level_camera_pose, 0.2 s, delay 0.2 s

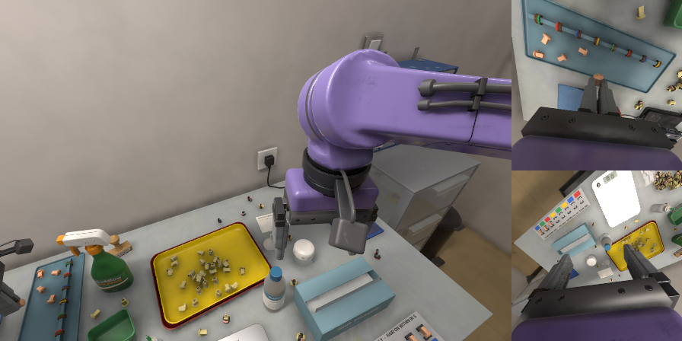R 86 293 211, 0 100 0, -100 0 -7, 94. L -549 563 247, 0 100 0, 56 0 -83, 9. Base. Camera 668, 0 60 80, 100 0 0
R521573303500600500400500493094 L363641312500600500556500417009 B500500500

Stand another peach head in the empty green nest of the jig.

R522573303500600500400500493094 L385622311500600500545499411007
